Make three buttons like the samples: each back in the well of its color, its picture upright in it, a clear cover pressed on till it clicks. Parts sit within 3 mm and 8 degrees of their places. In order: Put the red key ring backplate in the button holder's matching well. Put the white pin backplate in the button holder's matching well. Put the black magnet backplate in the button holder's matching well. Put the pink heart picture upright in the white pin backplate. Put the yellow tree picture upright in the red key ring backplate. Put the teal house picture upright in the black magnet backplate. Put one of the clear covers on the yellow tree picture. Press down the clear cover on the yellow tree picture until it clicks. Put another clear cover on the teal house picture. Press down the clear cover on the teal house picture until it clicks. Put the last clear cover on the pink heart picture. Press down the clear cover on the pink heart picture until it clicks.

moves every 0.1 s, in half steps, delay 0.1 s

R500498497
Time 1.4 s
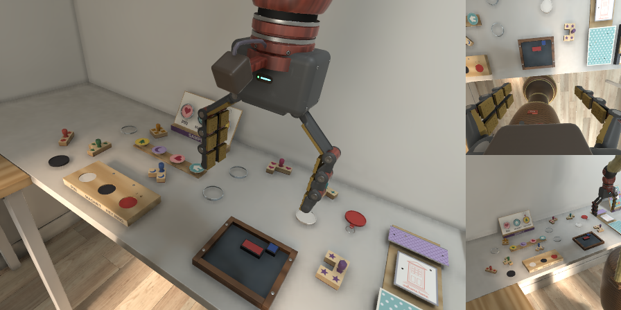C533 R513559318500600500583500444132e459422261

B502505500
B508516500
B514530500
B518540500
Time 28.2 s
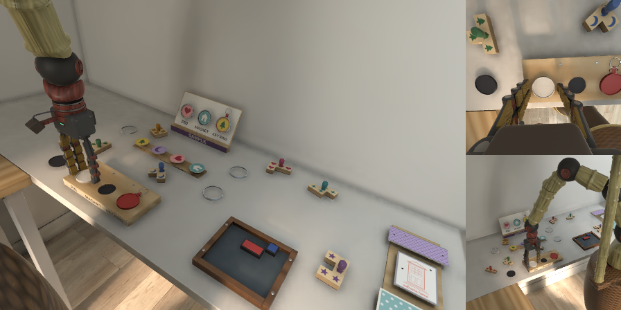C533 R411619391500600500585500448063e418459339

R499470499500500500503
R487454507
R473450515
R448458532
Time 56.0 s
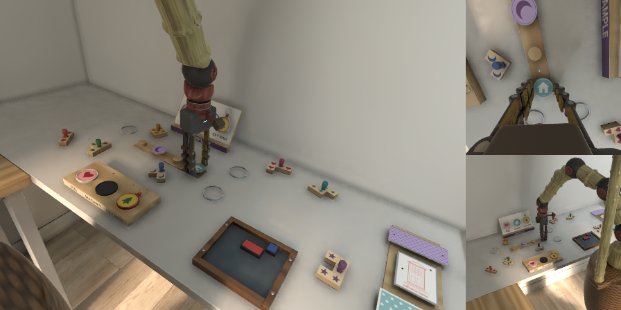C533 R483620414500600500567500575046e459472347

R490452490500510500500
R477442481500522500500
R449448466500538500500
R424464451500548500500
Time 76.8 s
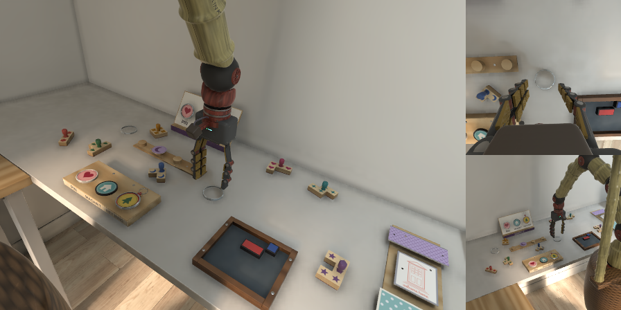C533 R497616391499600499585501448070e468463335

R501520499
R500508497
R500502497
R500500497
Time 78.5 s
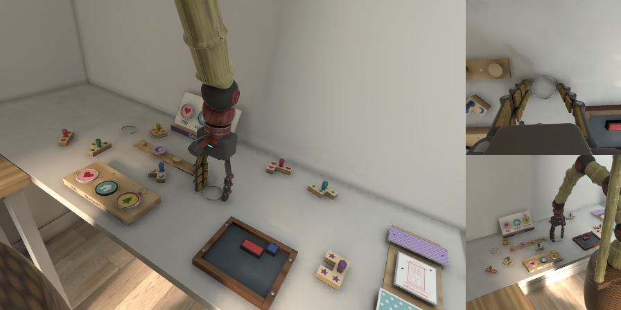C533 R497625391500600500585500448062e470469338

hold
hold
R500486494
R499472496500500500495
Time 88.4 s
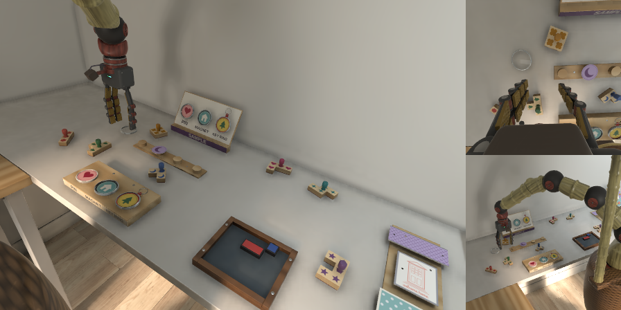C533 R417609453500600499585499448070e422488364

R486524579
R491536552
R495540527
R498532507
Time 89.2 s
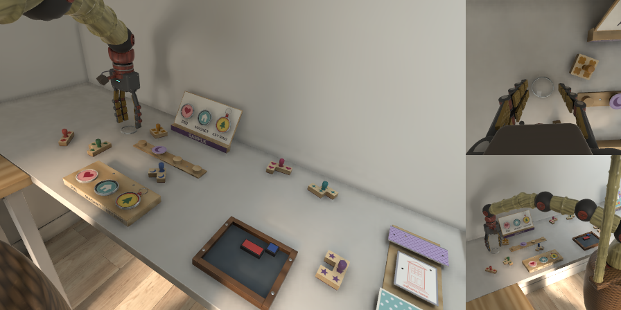C533 R414620470500600500585500448070e421511372

hold
hold
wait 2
R500494494
R502494493
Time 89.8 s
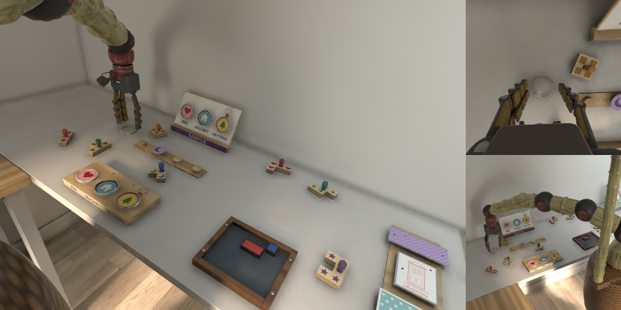C533 R414620470500600500585500448070e421511371

hold
hold
hold
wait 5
R495504491
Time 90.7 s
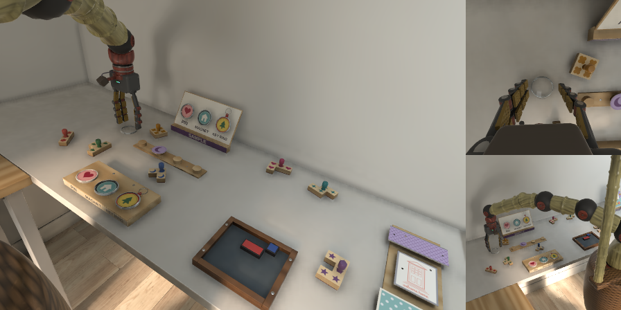C533 R414620469500600500585500448070e421510371

R491512487
R493514487
R497510491
R500508494
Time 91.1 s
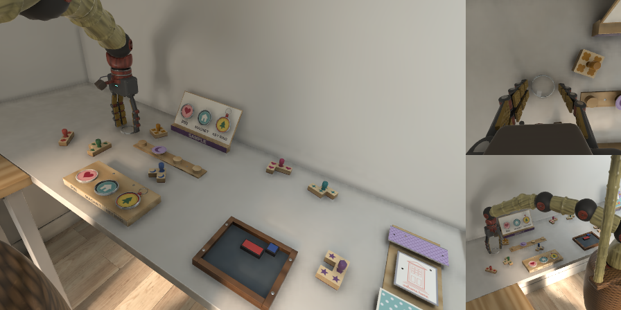C533 R413623468500600500585500448070e421511371

R500504497500502500483
hold
R499496496
hold
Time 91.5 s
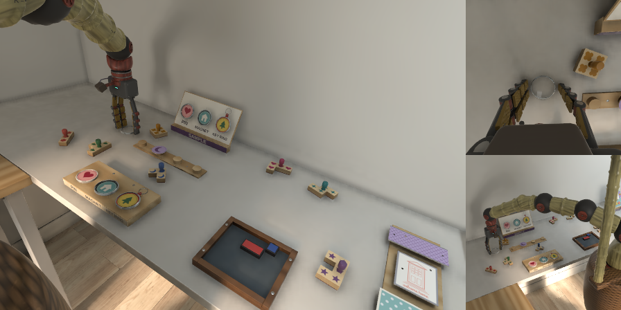C533 R413625468500600499585500447064e420512372

hold
hold
R500482497
R500466494500500500495
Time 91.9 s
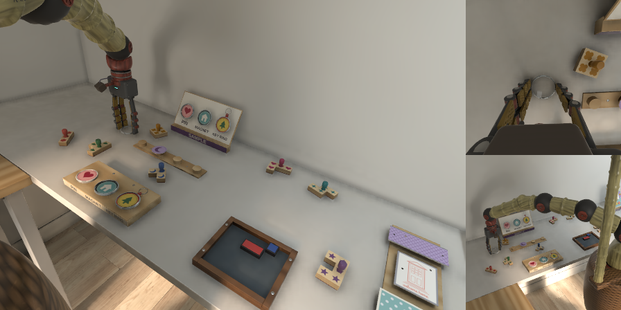C533 R412624468500600499585500447057e420512371

R502444487
R502434473
R500434448
R500450421
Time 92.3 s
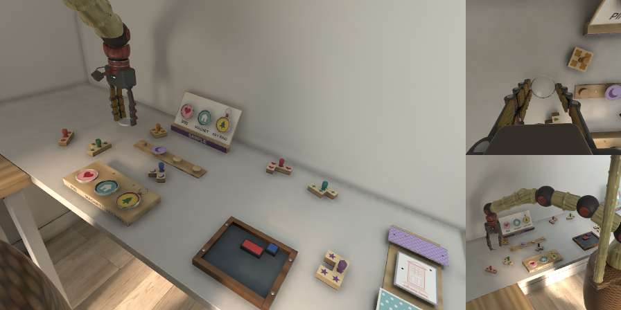C533 R412612463500600500585500447057e420496367

R499468402500498500500
R501482392
R501494387
R501496387
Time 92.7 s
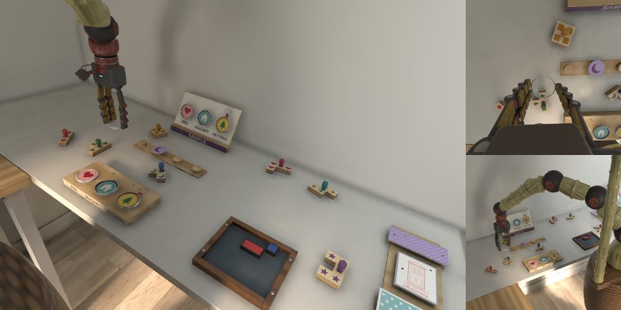C533 R412608441500600501585501448057e420474356

R501498387
R501496387
R499496385
R499496385
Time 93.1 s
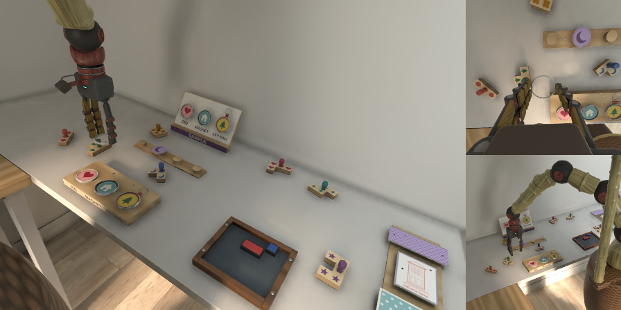C533 R412608417500600501585500448057e420461345

R499500391
R500504401
R501512417
R502522435
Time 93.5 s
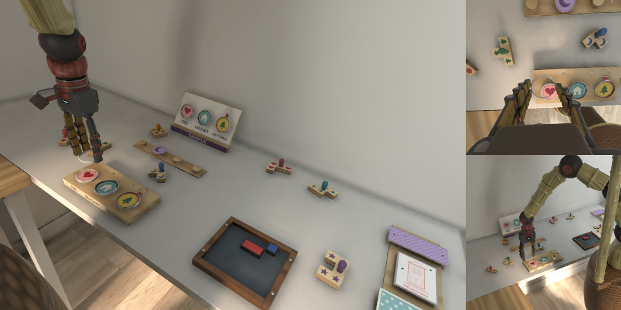C533 R411610396500600501585500448057e419454336

R501526460
R501524483
R500518494
R500510497
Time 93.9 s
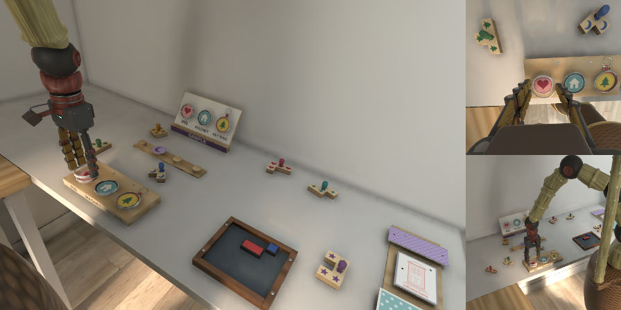C533 R411616391500600500585500448057e419456337

hold
hold
hold
hold
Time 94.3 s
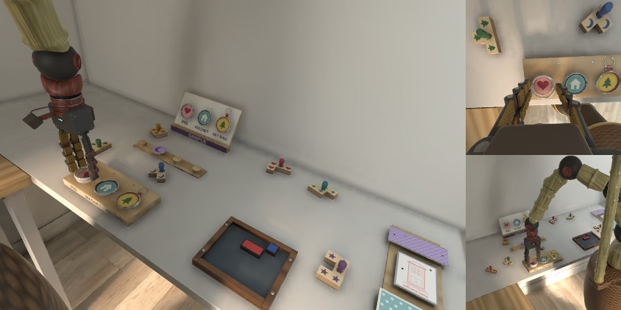C533 R411616391500600500585500448057e419456337

R500498500
R501498501
R500498500
hold
hold
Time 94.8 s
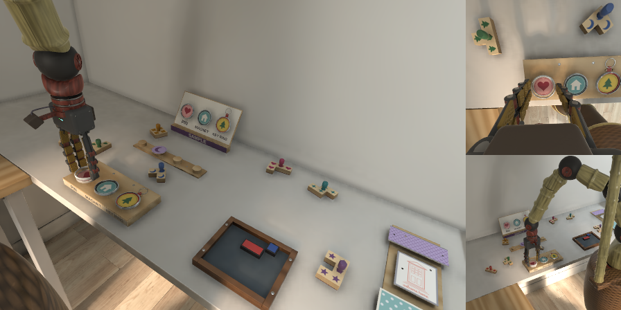C533 R411616391500600500585500448057e418457338

hold
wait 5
R500500497
R500502497
R500502497
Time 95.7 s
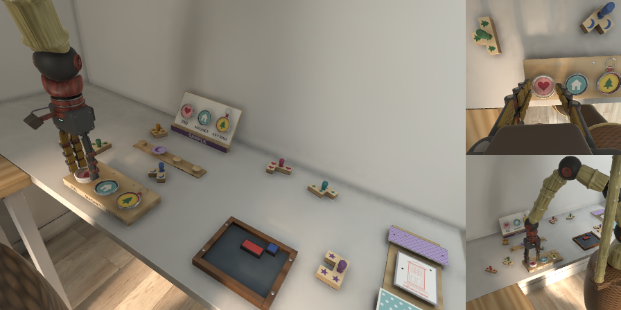C533 R411617391500600500585500448057e418457338

R500502497
hold
R500500497
hold
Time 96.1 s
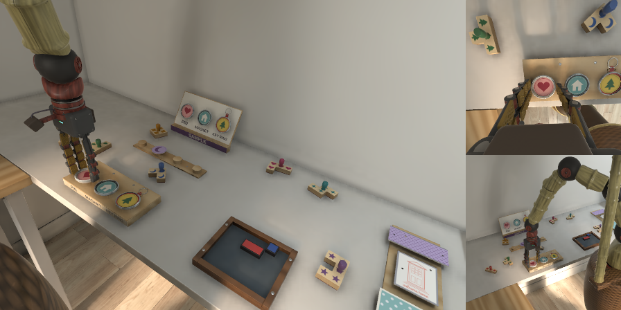C533 R411618391500600500585500448057e418458339

R500498497500500500510
R501498499500500500508
hold
R500496497
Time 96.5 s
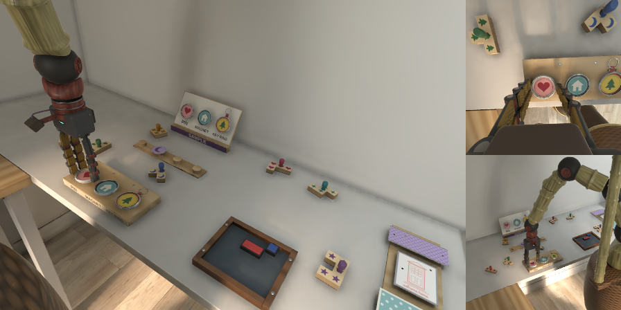C533 R411618391500600500585500448061e418458339

R500496497
hold
hold
hold
R501486499500500500489
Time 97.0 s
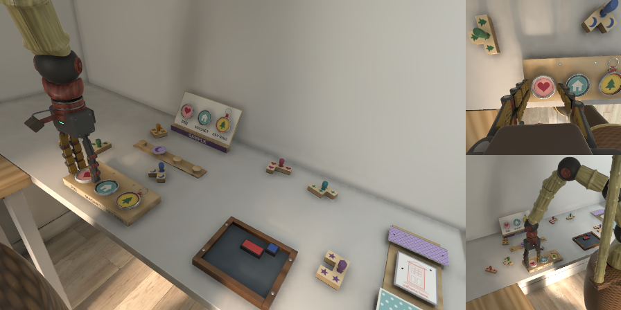C533 R411618391500600500585500448065e418458339

R500478500500500500476
R500480500
hold
hold
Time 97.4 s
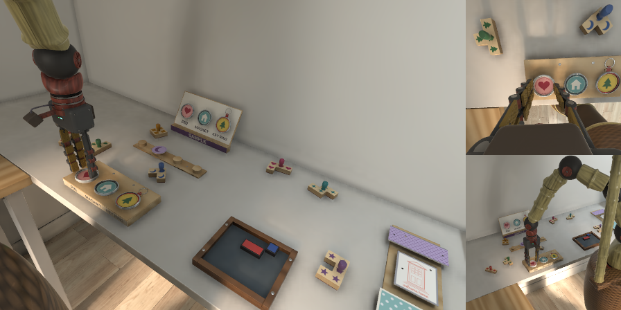C533 R411615391500600500585500448041e418456337

R500498497
R500502497
R502506496
R502508496
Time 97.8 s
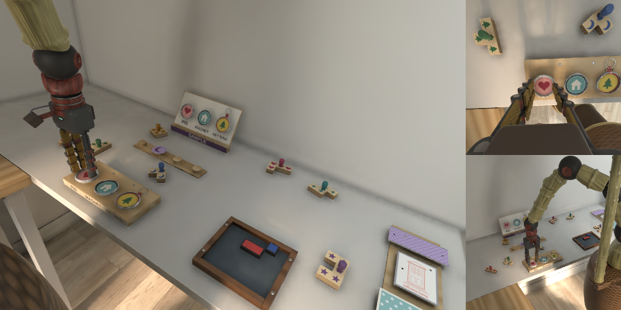C533 R411617391500600499585499448041e418457338

R502508496
R500512494
R500518494
R500522494
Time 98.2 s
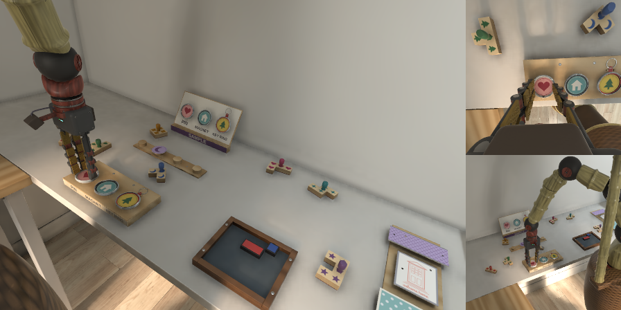C533 R411617391500600500585500448042e418458339

R500524494
hold
R500522494
R500514494
